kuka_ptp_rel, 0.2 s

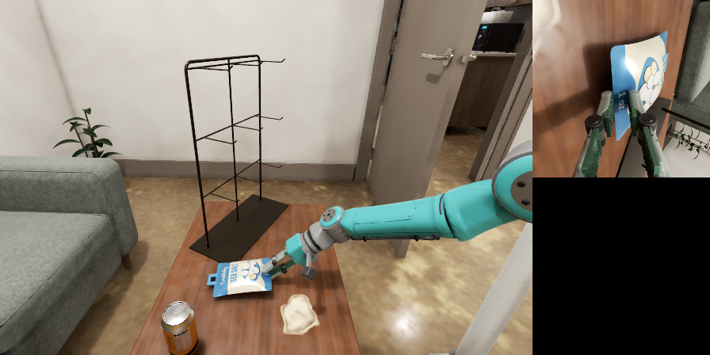R joints 45 25 32 62 -39 -4, 851 -358 43, 74 6 -67, 67 5 74, 16. Camera 838 195 628, 4 -89 -46, -100 -5 0

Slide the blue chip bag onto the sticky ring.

PTP_REL {A1 -0.30, A2 -0.20, A3 1.07, A4 -0.90, A5 -0.18, A6 1.38}
